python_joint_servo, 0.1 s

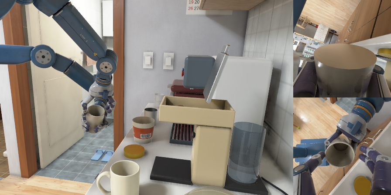R joints 139 -13 96 52 -50 -29, 564 -44 150, 1 47 -88, 100 0 1, 85, tips 0 -51 145, 12 51 147, -12 51 147. L joints 97 -11 47 55 -93 149, 534 -47 77, -57 -71 -41, 82 -50 -27, 17, tips 0 22 142, 12 -13 144, -12 -12 143. Torso joints 748. Camera 246 -855 418, 56 80 -24, 82 -57 3
right.servo_j([2.426, -0.222, 1.672, 0.912, -0.866, -0.504])
right.gripper.move(0.085)
right.move_thumb(0.000, -0.051, 0.145)
right.move_index(0.012, 0.051, 0.147)
right.move_middle(-0.012, 0.051, 0.147)
left.servo_j([1.688, -0.187, 0.813, 0.953, -1.632, 2.593])
left.gripper.move(0.017)
left.move_thumb(0.000, 0.022, 0.142)
left.move_index(0.012, -0.013, 0.144)
left.move_middle(-0.012, -0.012, 0.143)
torso.move(0.748)

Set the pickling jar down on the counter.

right.servo_j([2.417, -0.235, 1.672, 0.928, -0.859, -0.509])
right.gripper.move(0.072)
right.move_thumb(0.000, -0.046, 0.145)
right.move_index(0.012, 0.047, 0.147)
right.move_middle(-0.012, 0.046, 0.147)
left.servo_j([1.694, -0.187, 0.819, 0.953, -1.628, 2.590])
left.gripper.move(0.002)
left.move_thumb(0.000, 0.003, 0.135)
left.move_index(0.012, -0.005, 0.142)
left.move_middle(-0.012, -0.005, 0.141)
